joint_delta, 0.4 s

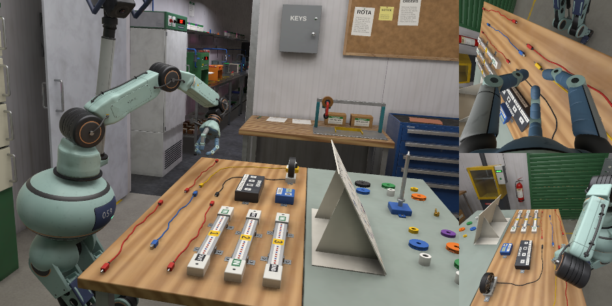R joints -59 53 63 -26 105 -22, 307 370 127, -4 -74 -67, 4 67 -74, 27, tips 0 -22 147, 19 11 147, -19 11 147. Torso joints 276. Base. Camera 780 -1271 561, -21 95 -25, 97 23 5

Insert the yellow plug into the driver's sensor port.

R499501498500501500501t500500500i500500500m500500500 B525474500
